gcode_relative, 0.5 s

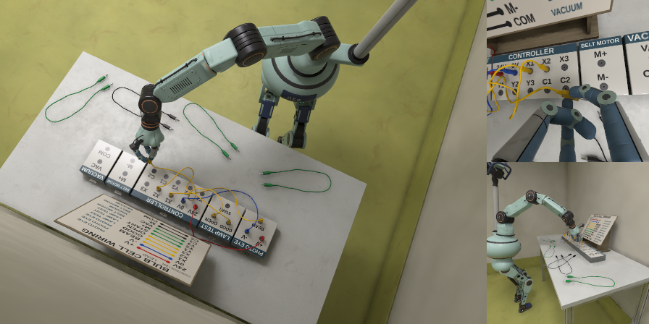R 445 -553 125, 52 -3 -85, -71 -57 -41, 17, tips 0 28 99, 14 3 144, -7 3 143. Base. Camera 871 -331 1531, -31 8 -95, -9 99 11

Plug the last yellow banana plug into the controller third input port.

G91 G1 X-6.5 Y6.7 Z0.6 A12.1 B-13.6 C-10.4 S2.0
